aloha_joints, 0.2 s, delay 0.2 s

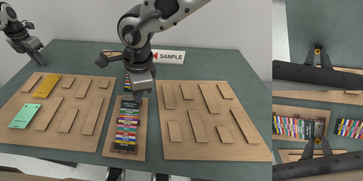R joints 135 -5 -130 106 -43 47 145, 339 30 69, 0 0 -100, 95 33 0, 23. L joints 80 53 -77 44 82 -89 -15, 523 517 16, 0 0 -100, -8 -100 0, 17. Torso joints 360. Base. Head 6 52. Camera 115 8 376, 62 7 -78, 11 -99 0
[1.389, 0.925, -1.339, 0.765, 1.434, -1.549, -0.256, 0.15, 2.359, -0.089, -2.272, 1.854, -0.744, 0.818, 2.536, 0.21, 0.360, 0.000, 0.000, 0.000, 0.108, 0.901]

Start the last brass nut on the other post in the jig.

[1.452, 0.940, -1.324, 0.796, 1.416, -1.626, -0.242, 0.11, 2.261, -0.021, -2.180, 1.849, -0.904, 0.914, 2.037, 0.21, 0.360, 0.000, 0.000, 0.000, 0.109, 0.901]
